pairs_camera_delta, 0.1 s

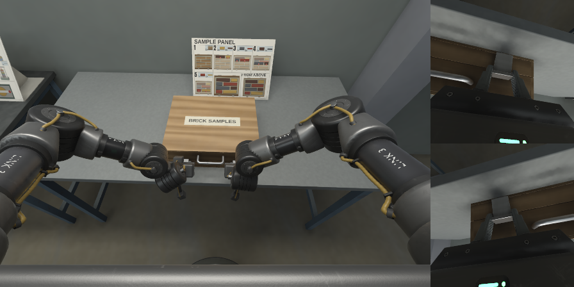R 91 89 814, 2 -8 100, -100 -3 2, 40. L -129 83 817, 2 -9 100, -100 -3 2, 40. Base. Head 0 54. Camera 782, 0 -58 -81

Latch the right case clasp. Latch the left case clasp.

R: position x=+0 y=+0 z=+0 rotation rx=+0.1 ry=+0.0 rz=+0.0 grip=+12 | L: position x=+0 y=+0 z=+0 rotation rx=+0.1 ry=+0.0 rz=+0.0 grip=+12 | base forward=+0 left=+0 turn_left=+0.0 | head pan=+0.1 tilt=+0.1
